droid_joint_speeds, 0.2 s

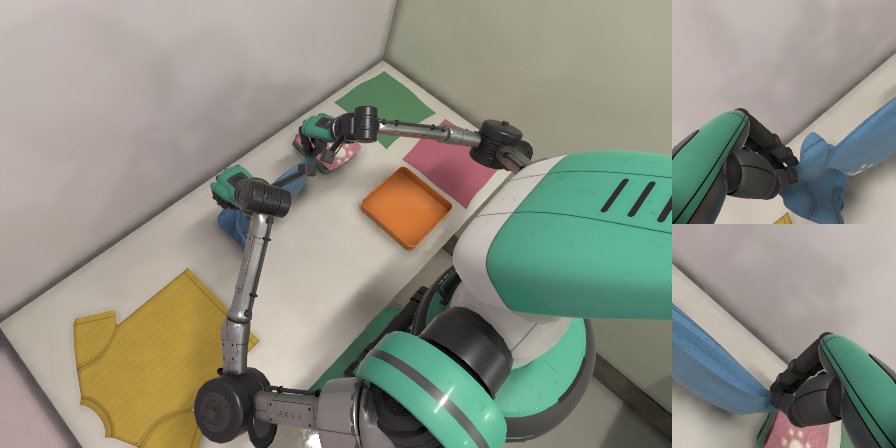R joints 57 40 -55 107 33 -75 47, 565 -114 188, 11 0 -99, 98 14 11, 0, tips 15 41 124, 21 51 126, 5 50 126, -12 46 122, -28 49 109. L joints 54 37 -43 115 33 -88 43, 537 117 250, 11 -1 -99, -99 12 -11, 0, tips 15 -40 125, 22 -52 126, 4 -51 126, -12 -47 122, -27 -49 109. Torso joints 275. Base. Camera 140 344 992, 26 -39 -88, -71 -69 10

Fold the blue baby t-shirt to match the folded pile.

[-0.25, 0.16, -0.03, 0.31, -0.23, 0.11, 0.22, 1.00, 0.000, 0.000, 0.000, 0.000, 0.000, 0.000, 0.000, 0.000, 0.000, 0.000, 0.000, 0.000, 0.000, 0.000, 0.000, -0.32, 0.19, -0.01, 0.39, -0.20, 0.06, 0.26, 1.00, 0.000, 0.000, 0.000, 0.000, 0.000, 0.000, 0.000, 0.000, 0.000, 0.000, 0.000, 0.000, 0.000, 0.000, 0.000, 0.000, 0.000, 0.000, 0.00]
